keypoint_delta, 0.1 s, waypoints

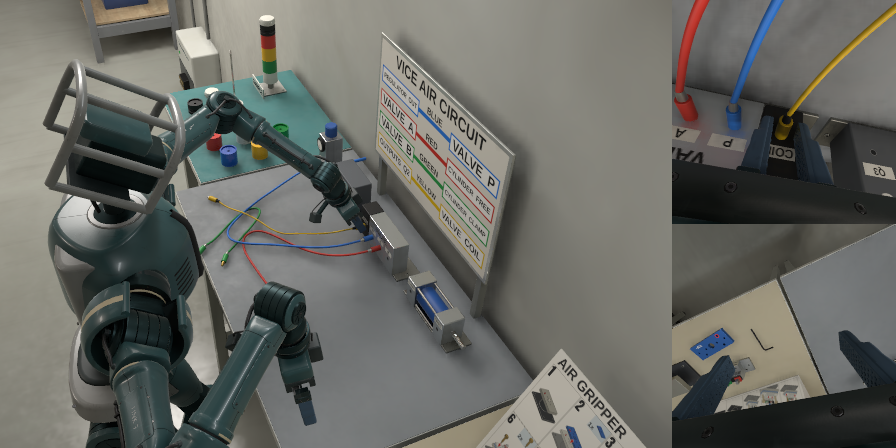R -43 960 692, 14 99 3, -22 0 97, 110. L 78 1214 1405, 43 89 18, -39 0 92, 24. Base. Camera 1269, 1 65 76, 100 -1 0

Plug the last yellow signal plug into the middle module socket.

R500500501 L490490496498500504502500492 B500500500
